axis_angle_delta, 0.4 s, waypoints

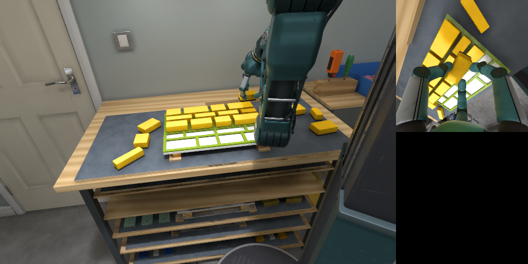R 251 -314 1052, 17 -11 -98, -68 70 -20, 37, tips 0 -29 153, 22 13 153, -23 13 152. Base. Camera 12 450 1404, 44 -70 -55, -86 -50 -5

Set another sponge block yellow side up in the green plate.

position: -3.5 2.5 -2.3; rotation: 0.06 -0.19 -0.98 5.6; gripper: 2.3; thumb: 0.0 1.0 -0.3; index: -0.8 -0.5 -0.3; middle: 0.4 -0.4 -0.1
base: 0.0 0.0 0.0
